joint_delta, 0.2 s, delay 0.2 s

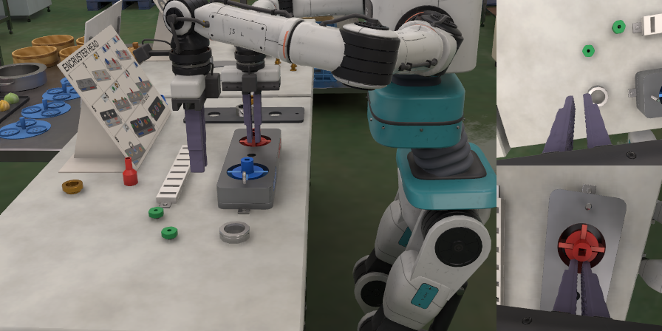R joints 86 11 -87 96 -93 93 -5, 403 19 72, 0 0 -100, -100 1 0, 7. L joints 114 66 -104 93 100 -97 26, 461 400 174, 0 0 -100, 0 -100 0, 15. Torso joints 361. Base. Camera 249 1441 633, 11 -91 -41, -99 -10 -4

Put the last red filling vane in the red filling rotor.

R492500492499491492499515
